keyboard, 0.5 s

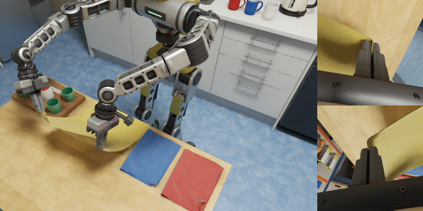R -453 698 643, 21 82 -53, 48 39 79, 2. L -194 708 482, -21 92 -34, -47 -40 -79, 2. Base. Camera 1691, 1 72 69, 100 -1 0

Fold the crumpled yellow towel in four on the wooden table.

R> d25 r45 w43 i8 q1 l6 x1 L> d27 r45 w46 i9 l5 x1
